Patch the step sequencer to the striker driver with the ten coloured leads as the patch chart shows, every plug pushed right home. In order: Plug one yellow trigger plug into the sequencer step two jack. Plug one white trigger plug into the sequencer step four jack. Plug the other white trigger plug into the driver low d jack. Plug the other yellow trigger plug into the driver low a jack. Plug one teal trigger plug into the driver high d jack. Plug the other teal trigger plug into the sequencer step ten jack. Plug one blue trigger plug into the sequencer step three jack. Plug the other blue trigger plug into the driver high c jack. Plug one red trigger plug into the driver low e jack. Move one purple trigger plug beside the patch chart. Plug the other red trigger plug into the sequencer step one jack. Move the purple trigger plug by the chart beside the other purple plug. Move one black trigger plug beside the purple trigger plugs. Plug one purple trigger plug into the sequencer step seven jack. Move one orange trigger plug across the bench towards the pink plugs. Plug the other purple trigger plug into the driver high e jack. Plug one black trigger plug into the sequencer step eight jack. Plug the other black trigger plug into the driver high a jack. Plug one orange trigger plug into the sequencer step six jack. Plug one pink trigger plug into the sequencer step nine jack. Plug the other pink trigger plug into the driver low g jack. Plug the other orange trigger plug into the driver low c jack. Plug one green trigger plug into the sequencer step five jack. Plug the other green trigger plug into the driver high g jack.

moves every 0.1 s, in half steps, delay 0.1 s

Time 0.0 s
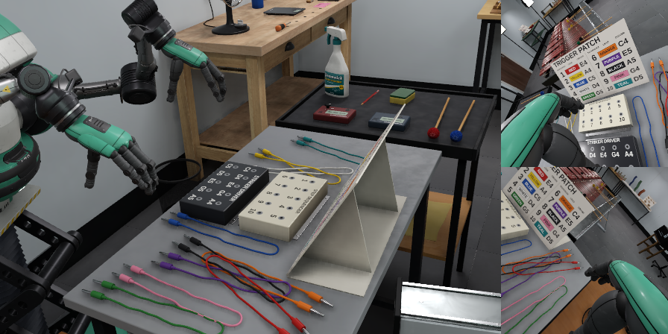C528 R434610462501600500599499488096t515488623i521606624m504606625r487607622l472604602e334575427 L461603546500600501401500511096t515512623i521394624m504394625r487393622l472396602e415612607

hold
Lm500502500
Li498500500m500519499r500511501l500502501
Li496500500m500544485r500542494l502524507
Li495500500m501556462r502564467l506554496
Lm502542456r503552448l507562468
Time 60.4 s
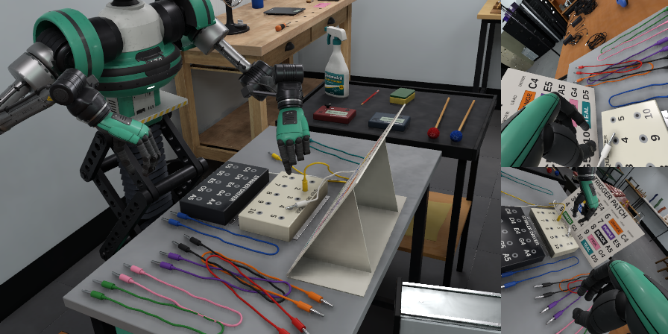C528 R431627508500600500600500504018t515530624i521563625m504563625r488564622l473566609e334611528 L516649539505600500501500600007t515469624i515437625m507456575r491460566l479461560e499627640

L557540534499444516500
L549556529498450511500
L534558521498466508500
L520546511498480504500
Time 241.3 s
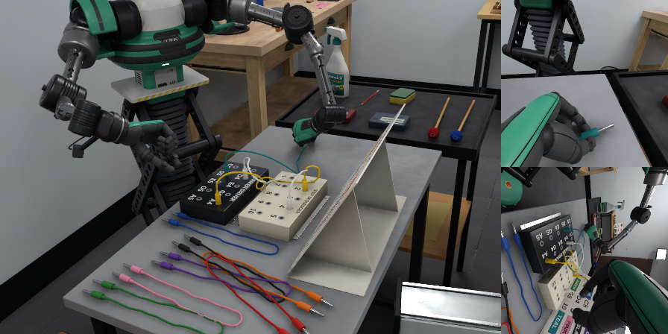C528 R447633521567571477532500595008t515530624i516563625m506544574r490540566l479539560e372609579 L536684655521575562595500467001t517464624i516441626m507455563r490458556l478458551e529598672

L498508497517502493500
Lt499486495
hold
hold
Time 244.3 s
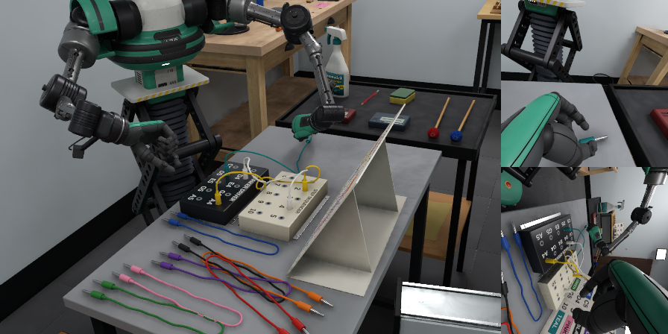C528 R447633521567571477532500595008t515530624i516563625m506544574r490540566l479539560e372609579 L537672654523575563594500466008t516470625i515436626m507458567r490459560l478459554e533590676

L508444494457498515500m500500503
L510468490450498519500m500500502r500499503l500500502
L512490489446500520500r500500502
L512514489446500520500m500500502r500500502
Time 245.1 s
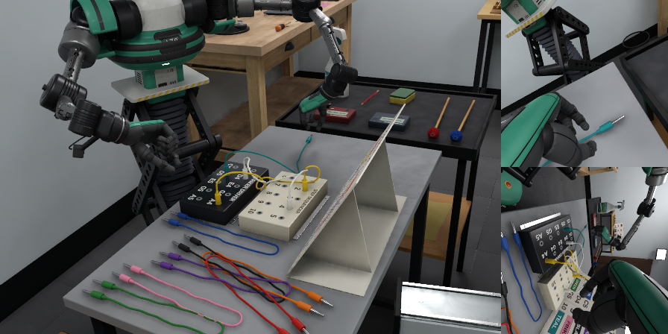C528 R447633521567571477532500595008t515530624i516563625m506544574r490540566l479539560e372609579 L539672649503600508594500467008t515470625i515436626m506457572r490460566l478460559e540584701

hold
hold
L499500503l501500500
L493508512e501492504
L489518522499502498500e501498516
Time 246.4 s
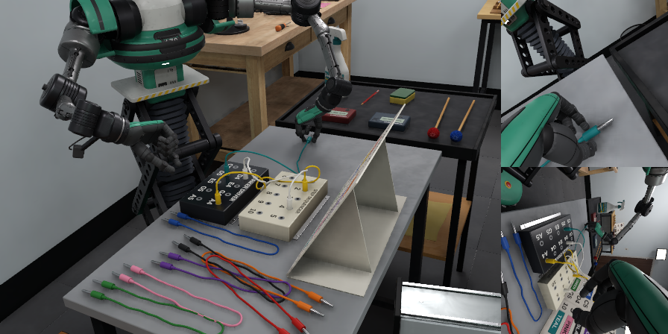C528 R447633521567571477532500595008t515530624i516563625m506544574r490540566l479539560e372609579 L536684655502600505594500465008t515470625i515436626m506456574r490460566l479461559e540588704

L501504502
hold
Lt500497500i500503500
Lt500494500i500505500
hold
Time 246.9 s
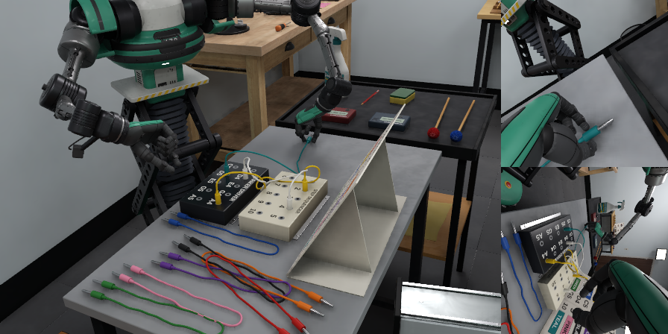C528 R447633521567571477532500595008t515530624i516563625m506544574r490540566l479539560e372609579 L536684655502600505594500465007t515469625i515437626m506456574r490460566l479461559e540588704

Lt500494500i501506500
Lt500499499i501503499
Lt500494498i501508498m500500499
Lt501489496i502513495m500500497r500500497l500500497
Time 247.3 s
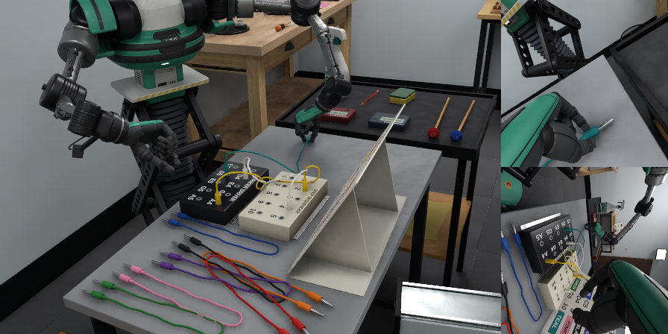C528 R447633521567571477532500595008t515530624i516563625m506544574r490540566l479539560e372609579 L536684655502600505594500465002t515465625i516439626m506456574r490460566l479461559e540588704

Lt501485495i502516494
Lm500500497
Lm500500497r500500497l501499498
Lm500500497l501499498
Lm500500497r500500497l501499498
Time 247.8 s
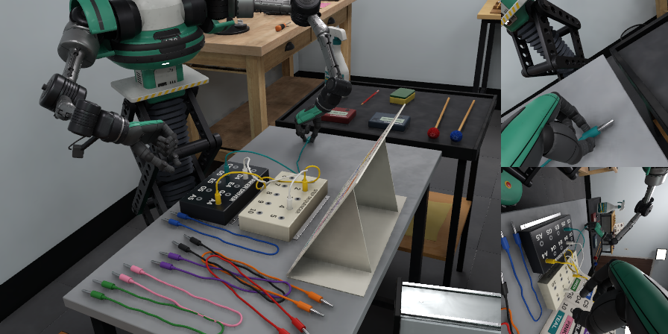C528 R447633521567571477532500595008t515530624i516563625m506544574r490540566l479539560e372609579 L536684655502600505594500465001t515464624i516441625m506456570r490460562l479460556e540588704

L503504501502500499500m500500497r500500497l500500498
L502504499509500496500
L499504496520500491500t502486495m500500497r499499497l500500498
L499504491530500487500
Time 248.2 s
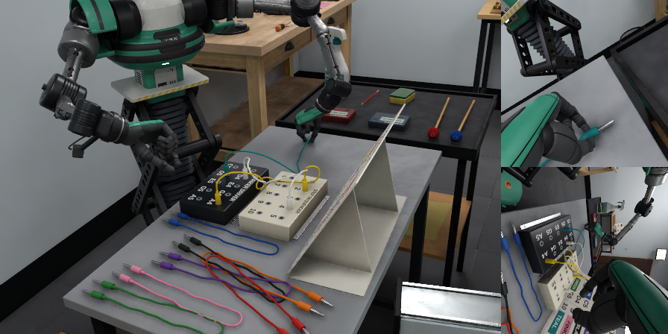C528 R447633521567571477532500595008t515530624i516563625m506544574r490540566l479539560e372609579 L536684655503600509594500465001t515464624i516441625m506456567r491460559l479460553e540588703

L499504491534500486500
L497504492537500487500m500499497r500499499l500499499e486510427
L497506492539500486500e480510421
L497506492539500486500e475520425
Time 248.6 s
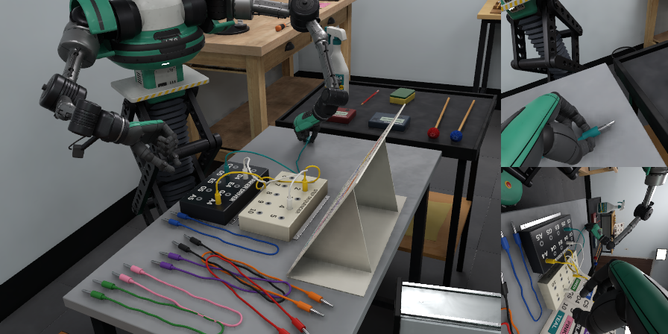C528 R447633521567571477532500595008t515530624i516563625m506544574r490540566l479539560e372609579 L536684654512594533594500465001t515464624i516441625m506455564r490459557l478459552e538590691

L497508492539500486500r500499499l500499499
L497508492538500484500
L495508493536500485500
L498508494533500487500
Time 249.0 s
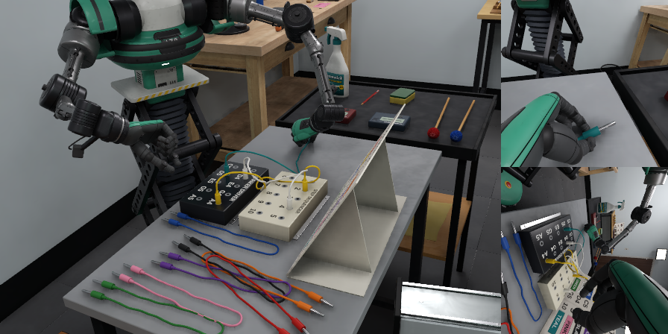C528 R447633521567571477532500595008t515530624i516563625m506544574r490540566l479539560e372609579 L536684654522578559594500465001t516464624i516441625m506455563r490458556l478458551e530596674

L499508496529500490500
L499506498517500493500
hold
hold
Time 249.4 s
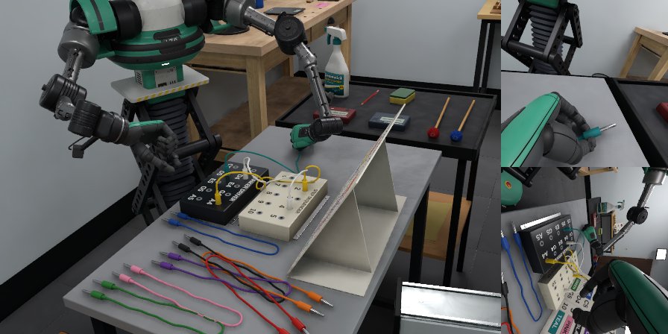C528 R447633521567571477532500595008t515530624i516563625m506544574r490540566l479539560e372609579 L536685653525569568594500465001t517464624i516441625m506455562r490458556l478458551e525601668

L500500500
L500498500
L500494500
L500486500
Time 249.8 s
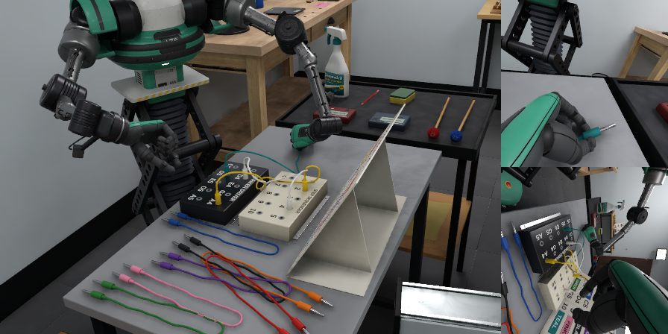C528 R447633521567571477532500595008t515530624i516563625m506544574r490540566l479539560e372609579 L536684653525569568594500465001t516464624i516441625m506455562r490458556l478458551e525601668

L499470498
L499456496498498501500
L496446483491492504500e521452517
L491440470482486505500
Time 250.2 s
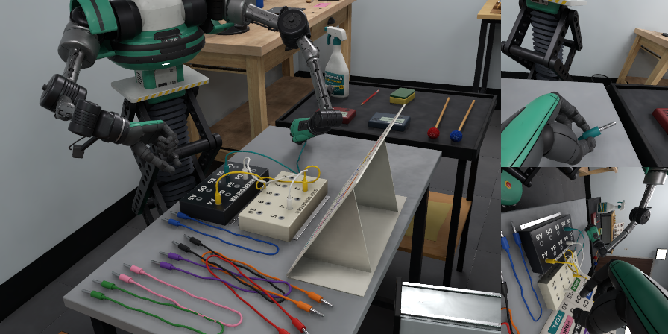C528 R447633521567571477532500595008t515530624i516563625m506544574r490540566l479539560e372609579 L535678652525570567594500466001t516464624i516441625m506455562r490458556l478458551e528597670

L488438457476480507500
L487440453472478509500
L488442450470476509500
L485444450468476507500
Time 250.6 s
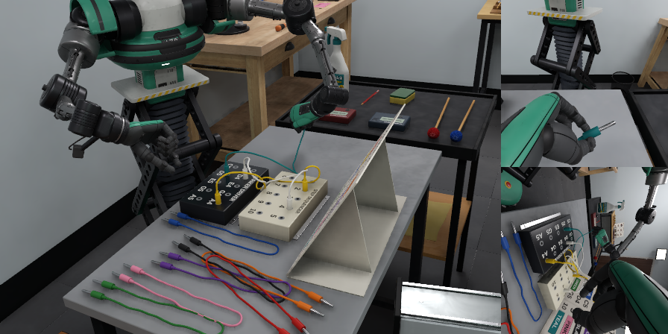C528 R447633521567571477532500595008t515530624i516563625m506544574r490540566l479539560e372609579 L532666643512582556598500479001t516464624i516441625m506455562r490458556l478458551e533587675

L485444450469476504500e515462533
L483442451468476503500
L482444449468476503500
L475450446468476503500
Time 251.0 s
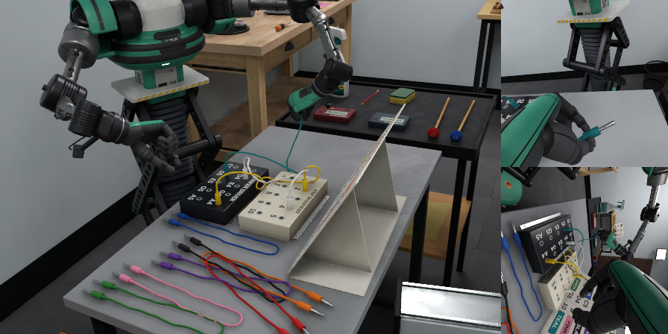C528 R447633521567571477532500595008t515530624i516563625m506544574r490540566l479539560e372609579 L528655632502593537600500496001t516464624i516441625m506455562r490458556l478458551e536580682

L461460439468476500500
L446470432469476497500t500486495
L436474428469478497500e502486511
L434476424468478495500e501484504
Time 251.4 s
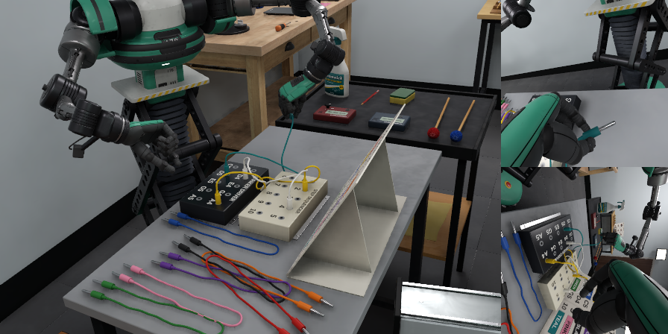C528 R447633521567571477532500595008t515530624i516563625m506544574r490540566l479539560e372609579 L518647616498599513599500515001t515464624i516441625m506455562r490458556l478458551e538576688

L431480424467476494500e499484503
L431480424467476494500
L433484420468478493500
L437490415471480493500e489490466
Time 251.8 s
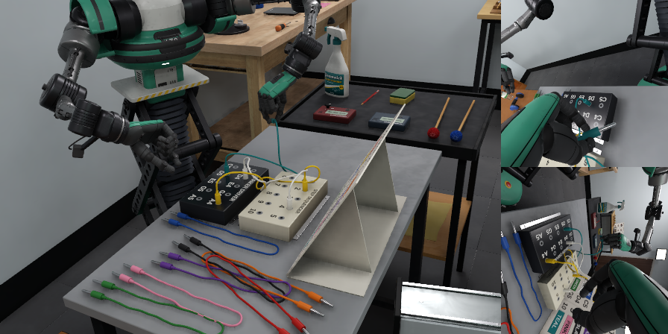C528 R447633521567571477532500595008t515530624i516563625m506544574r490540566l479539560e372609579 L505643601502600493596500529001t515464624i516441625m506455562r490458556l478458551e538574688

L438496409473480492500
L440500408473480489500
L440500408475480488500e469478434
L440500408475480488500e459468426
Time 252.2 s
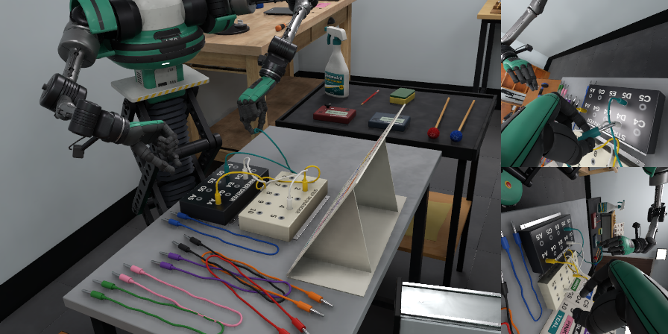C528 R447633521567571477532500595008t515530624i516563625m506544574r490540566l479539560e372609579 L492642579512596474590501544001t515464624i516441625m506455562r490458556l478458551e533570675

L438500406475480488500e446456421
L441500407475482485500
L461500408476480483500
L486506413476480483500e405442425
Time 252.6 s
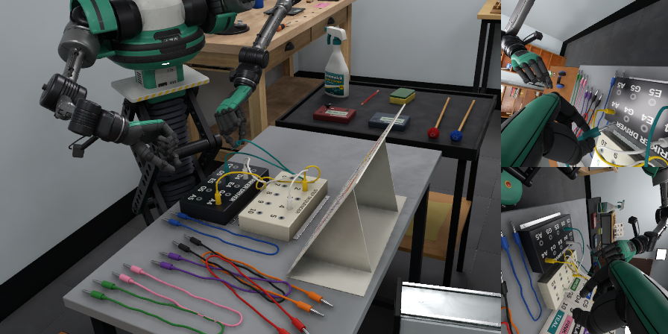C528 R447633521567571477532500595008t515530624i516563625m506544574r490540566l479539560e372609579 L482641562523590463584501554001t515464624i516441625m506455562r490458556l478458551e524563663

L519504422476482483500e432476447
L545506431479484483500e480532470
Re500508500 L562508431479482483500e517582489
L570514428478478481500e523612491
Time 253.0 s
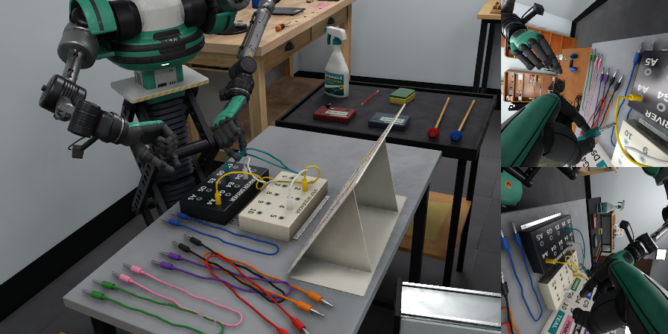C528 R447634521567571477532500595008t515530624i516563625m506544574r490540566l479539560e372609579 L486642546538580454576501565001t515464624i516441625m506455562r490458556l478458551e511559652

L555528436478478479500e508618490
L530552452481480479500e488616486
L509558470483484482500e480596489
L499546481485488486500
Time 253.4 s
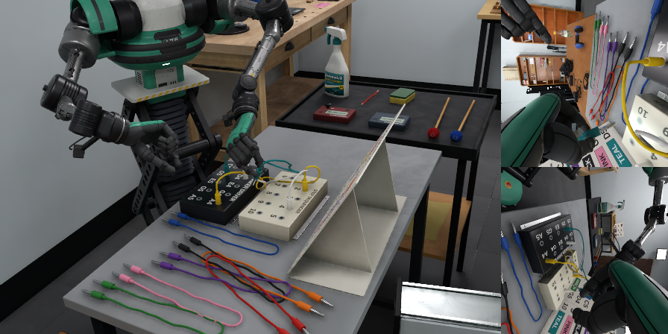C528 R447633521567571477532500595008t515530624i516563625m506544574r490540566l479539560e372609579 L495650534555567451566501575001t515464624i516441625m506455562r490458556l478458551e511585648

L499530491492492491500
L501514497497496495500
hold
Lt502485495i502514495
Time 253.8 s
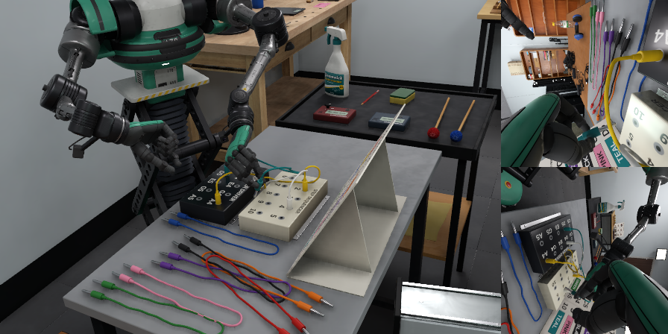C528 R447633521567571477532500595008t515530624i516563625m506544574r490540566l479539560e372609579 L495654532559563450563502577001t515464624i516441625m506455562r490458556l478458551e509590648

hold
hold
hold
L509506496
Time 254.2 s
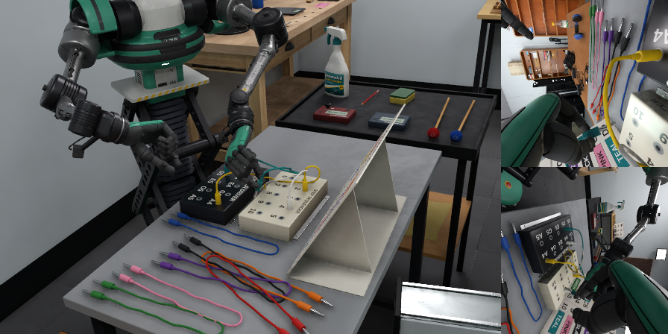C528 R447633521567571477532500595008t515530624i516563625m506544574r490540566l479539560e372609579 L495654532559563450563502577001t515464624i516441625m506455562r490458556l478458551e509590648

L516514491
L514524493
L508530494
L503530498
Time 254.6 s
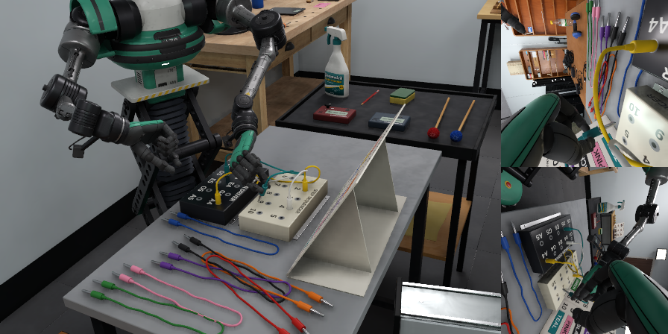C528 R447633521567571477532500595008t515530624i516563625m506544574r490540566l479539560e372609579 L498658531560563450563501578001t515464624i516441625m506455562r490458556l478458551e507592647

L502524499
L501516502
hold
hold
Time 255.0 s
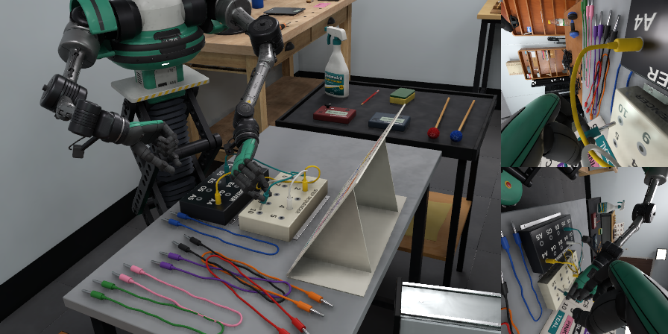C528 R447633521567571477532500595008t515530624i516563625m506544574r490540566l479539560e372609579 L498662531560563450563501577001t515464624i516441625m506455562r490458556l478458551e505596647

hold
L497504502
L495508503
L497510502
L498508501
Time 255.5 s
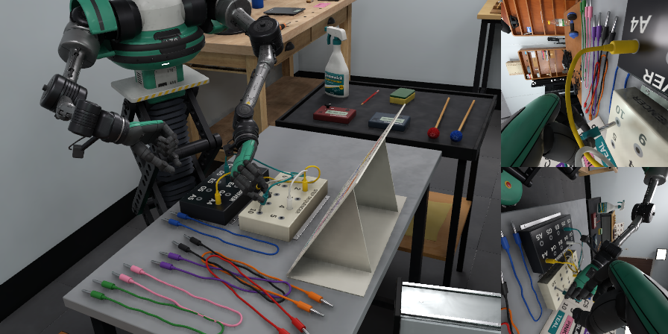C528 R447633521567571477532500595008t515530624i516563625m506544574r490540566l479539560e372609579 L498664531559563450563501577001t515464624i516441625m506455562r490458556l478458551e505597647

L500506500
L500506500
hold
hold
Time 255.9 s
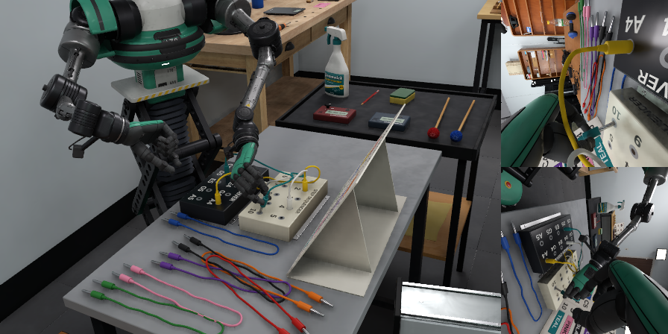C528 R447633521567571477532500595008t515530624i516563625m506544574r490540566l479539560e372609579 L498665531560563450563501577001t516464624i516441625m506455562r490458556l478458551e505598647

hold
hold
L497498502
L492498506
L491498508
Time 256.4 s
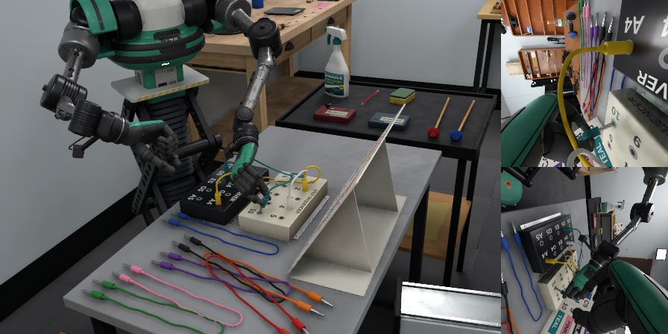C528 R447633521567571477532500595008t515530624i516563625m506544574r490540566l479539560e372609579 L497665531559563450563502577001t515464624i516441625m506455562r490458556l478458551e505598647

L491498508
L490498510
L491500511
L491500511
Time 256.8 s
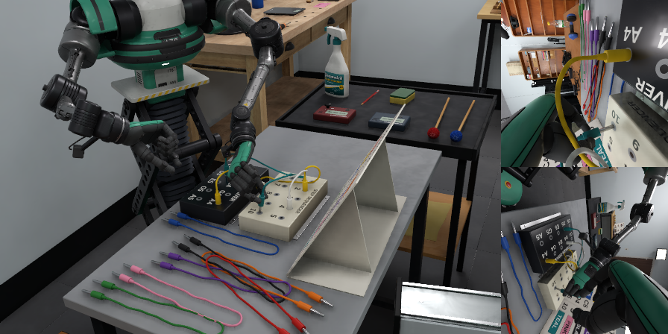C528 R447633521567571477532500595008t515530624i516563625m506544574r490540566l479539560e372609579 L495665533559563450563502577001t515464624i516441625m506455562r490458556l478458551e506599648

L491500508
hold
hold
hold
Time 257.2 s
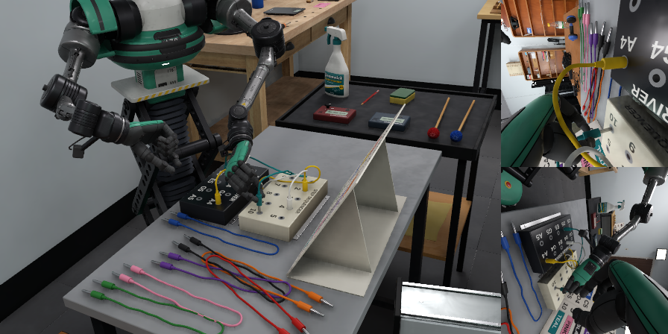C528 R447633521567571477532500595008t515530624i516563625m506544574r490540566l479539560e372609579 L494665534559563450563502577001t516464624i516441625m506455562r490458556l478458551e507599649

L498504501
L497510502
L497514502
L498512501
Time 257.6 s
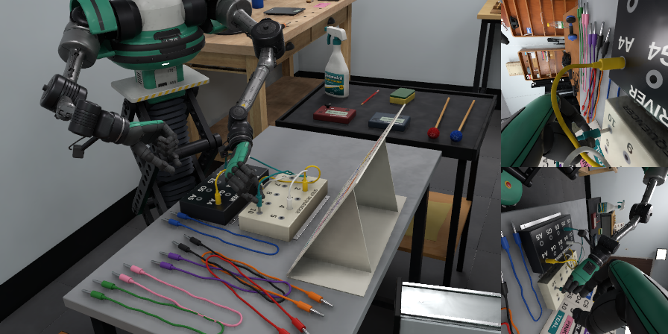C528 R447633521567571477532500595008t515530624i516563625m506544574r490540566l479539560e372609579 L494666534560563450563502577001t515464624i516441625m506455562r490458556l478458551e506600649

hold
hold
hold
Lt502486495
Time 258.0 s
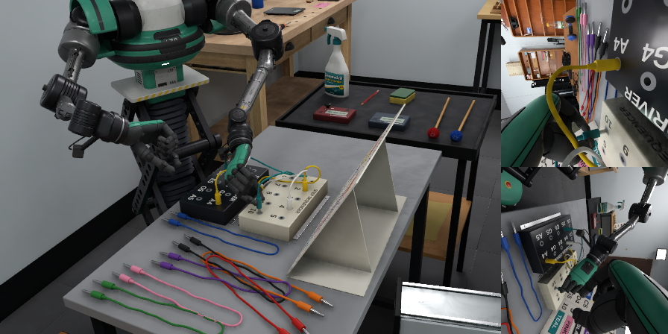C528 R447633521567571477532500595008t515530624i516563625m506544574r490540566l479539560e372609579 L494667534560563450563502577001t515464624i516441625m506455562r490458556l478458551e506601649

L498498501t501490497i502510497m500500502r500500502l500501501
Lt501499499i501502499m500502507r500502506l501502505
Lt500504500i499497500m500501510r500503507l501503506
L502500499499500496500t500505500i499497500m500501508r500502507l501502506
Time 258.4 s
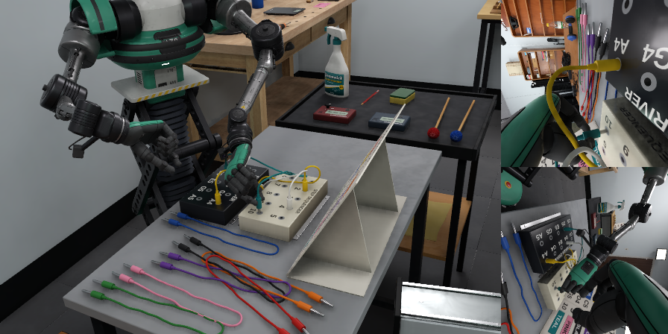C528 R447633521567571477532500595008t515530624i516563625m506544574r490540566l479539560e372609579 L494667534559563450563502577001t515464624i516440625m507456565r490458558l478459552e506601649

L503502498497500492500t500505500i499497500m500500505l500501504
L502502499498500494500t500504501r500499503l500500502
Lm500500502r500500502l500500502e499494496
Lr500500501
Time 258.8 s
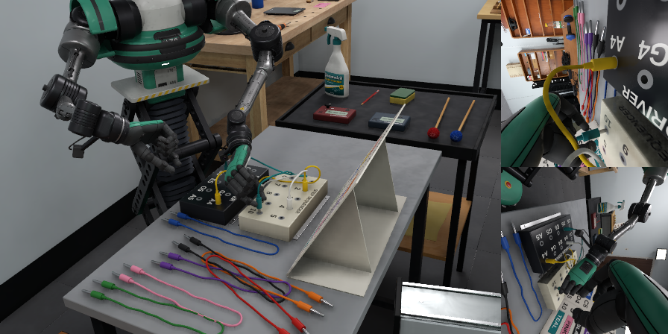C528 R447633521567571477532500595008t515530624i516563625m506544574r490540566l479539560e372609579 L494668534561561450563500577008t515470624i515437625m507457573r490460565l479461559e505601649

Li500501500
Lt501499500
Lt500495500i500502500
Lt500493499i500505500
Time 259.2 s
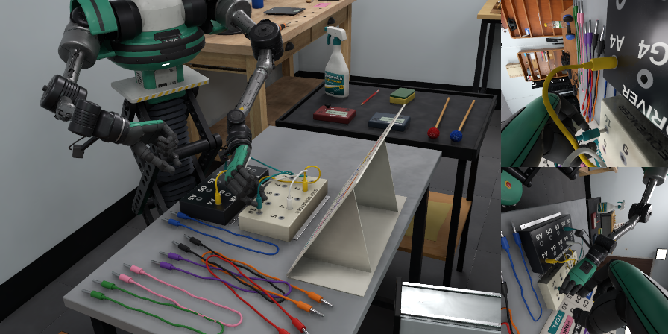C528 R447633521567571477532500595008t515530624i516563625m506544574r490540566l479539560e372609579 L494668534562560450563500577009t515471625i515437625m507457574r490460566l479461560e506600648

L500498500t500493499i501505500
Lt500494500i500505500
Lt501493498i501508498m500500499
Lt502477492i504523491m500500497r500499498l500500498
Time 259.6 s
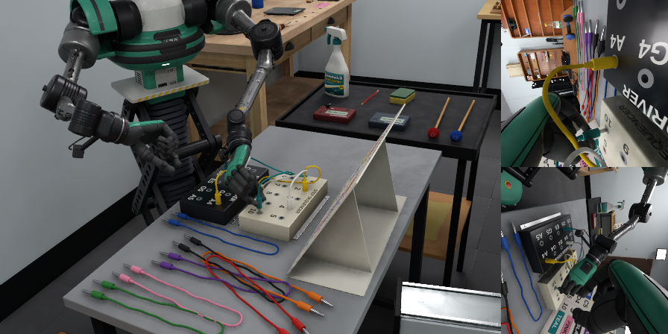C528 R447633521567571477532500595008t515530624i516563625m506544574r490540566l479539560e372609579 L494667534562560450563500577002t515466625i515440626m507457574r490460566l479461560e506600648

Lt505464482i508536481r500500497l501500497
Lt505461479i508538478m500500497
Lm500500497r500500497l501499497
Lm500500497r500500497
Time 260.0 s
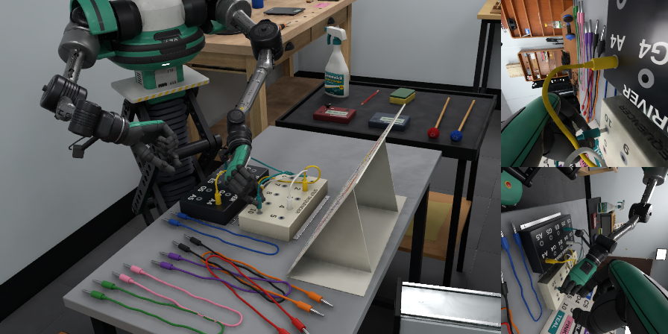C528 R447633521567571477532500595008t515530624i516563625m506544574r490540566l479539560e372609579 L494667534562560450563500577000t515464624i516442626m507456571r490460563l479461557e506600648

Lm500500497l500500498
Li508538478m500500497r500500497l500500498
hold
Lm500500497r500499497l500499498
L501504502
L501510502t505462480m500500497l500499498
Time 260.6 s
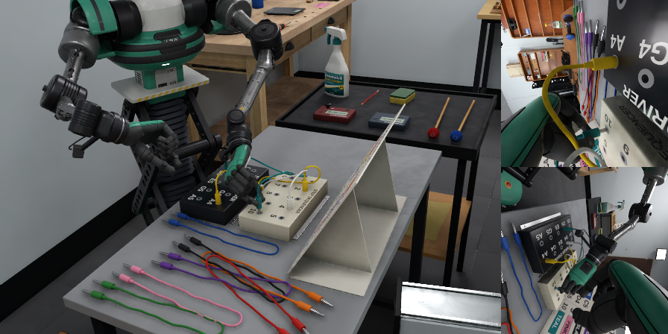C528 R447633521567571477532500595008t515530624i516563625m506544574r490540566l479539560e372609579 L494667534562560450563500577000t515463624i516441626m507456566r491459558l479460553e506600648

L501516502m500499498r499499498
L500520500
L500524500
L499528503
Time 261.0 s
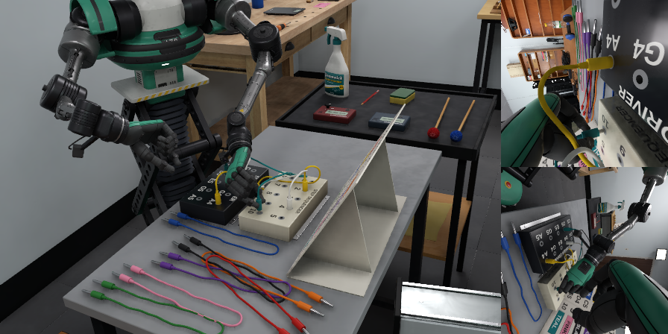C528 R447633521567571477532500595008t515530624i516563625m506544574r490540566l479539560e372609579 L494669534562560449563500577000t513463624i516441626m507455564r490458556l478459552e504602648

L501530502m500500499r500498499l500499499
L503528501
L501522502
hold
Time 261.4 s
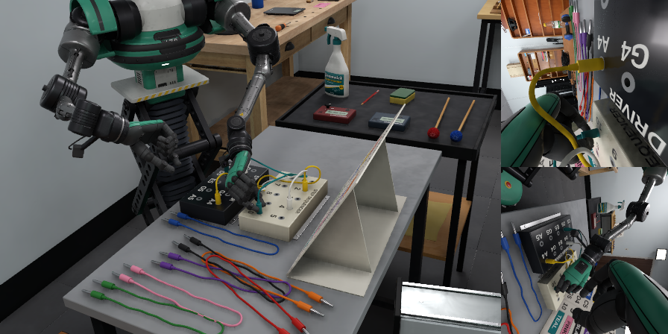C528 R447633521567571477532500595008t515530624i516563625m506544574r490540566l479539560e372609579 L494672534562560449563501577000t513463624i516441626m507455563r490457556l478458551e503604648

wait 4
L501518502
L501520502
hold
hold
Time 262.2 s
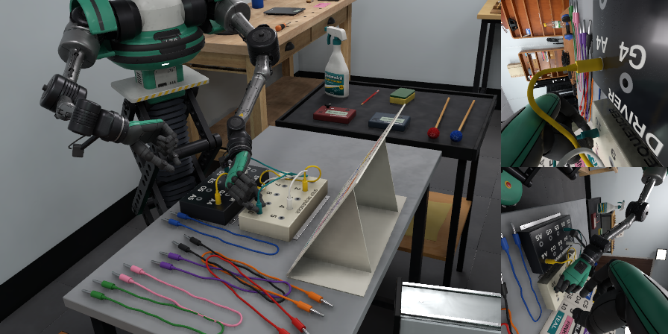C528 R447633522567571477532500595008t515530624i516563625m506544574r490540566l479539560e372609579 L494672534562560449563501577000t513463624i516441626m507455563r490457556l478458551e503604648

L500510500t507466483i508535481m500500501r500500501l500500501
L498502501t505481492i504521491m500502503r500502504l501502504
L498500501t502499499i500502498m499500506r500502508l501502506
Lt501506500i499495499m499501507r500502508l501502507
L495496506t500506500
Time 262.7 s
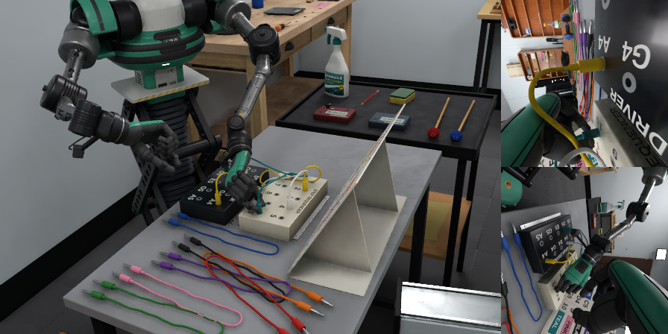C528 R447633521567571477532500595008t515530624i516563625m506544574r490540566l479539560e372610579 L494671534562560449563500577001t514464624i517441626m507457566r490459560l479460554e504604648

L488484511t501506500i499496500m500500502r500501503l500501503
L483464514t501505500m500500502
L478446517i500500501m500500502r500500501
L482426520500502500500t500500501m500500502e536448510
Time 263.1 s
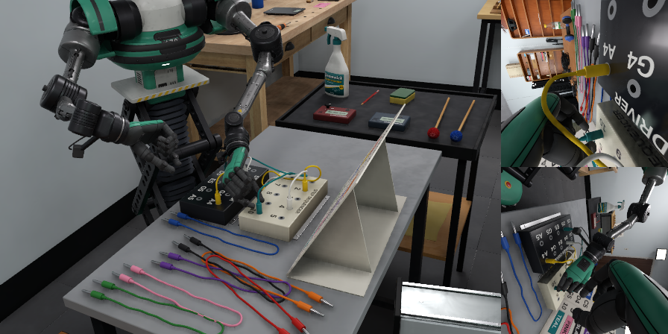C528 R447633521567571477532500595008t515530624i516563625m506544574r490540566l479539560e372609579 L492668536562560449563500577010t515471624i515436625m506456571r490460565l479461559e506602649

L490416524499508498500t500498500i500501500m500500502e543436517
L506418537498524497500m500500502
L520430554498540497500
L532438568496552498500
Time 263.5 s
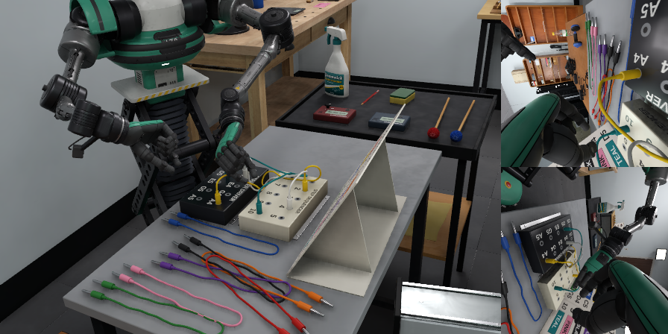C528 R447633521567571477532500595008t515530624i516563625m506544574r490540566l479539560e372609579 L489652541558559444569500572009t515471624i515437625m506457573r490460566l478461559e516590653

L535442573495558496500
L536450574493560497500
L536456574493560497500
L538460573494560499500
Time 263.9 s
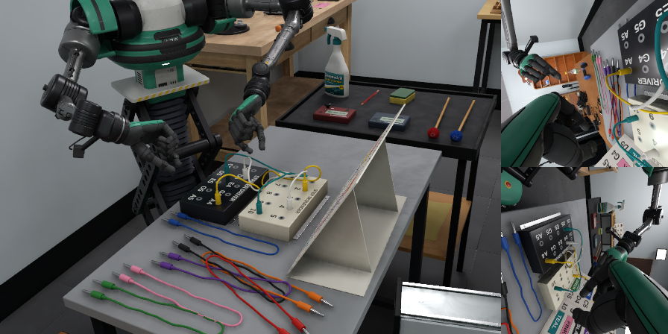C528 R447633521567571477532500595008t515530624i516563625m506544574r490540566l479539560e372609579 L495640554534555423591500540008t515470624i515437625m506457574r490460566l478461559e531577670

L539462571494560499500
L540464569496560501500
L539464571494560502500
Re498500501 L539464571494560502500e509506528
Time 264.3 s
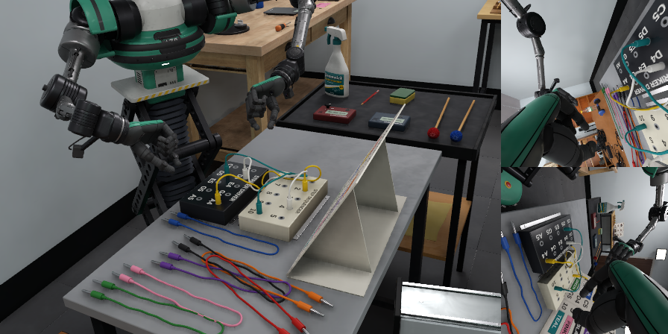C528 R447633521567571477532500595008t515530624i516563625m506544574r490540566l479539560e372609579 L501632569499550414600501499008t515470624i515437625m506457574r490460566l478461559e535568682

L540464569494560502500e506512513
L539466568494560502500e501510497
L536466563495558503500
L528474548497546502500
